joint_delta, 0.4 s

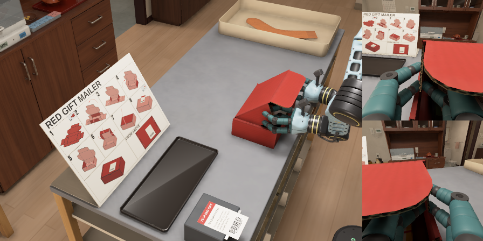R joints 113 16 -135 120 -163 96 47, 556 -107 958, 98 -17 -11, -17 -98 -3, 0, tips 19 -2 130, 19 10 130, -19 11 130, -19 0 127. L joints 119 12 -142 122 -163 90 53, 558 99 957, 99 8 -12, 8 -100 3, 0, tips 19 5 130, 19 -6 130, -19 -8 131, -19 4 129. Torso joints 618. Base. Camera 333 1087 1764, 37 -67 -64, -88 -47 -1

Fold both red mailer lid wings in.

R498498499499497505502503t500496500i500505500m500504500r500496500 L498499500499499503502500t500473481i500542461m500543460r500464470 B500500500
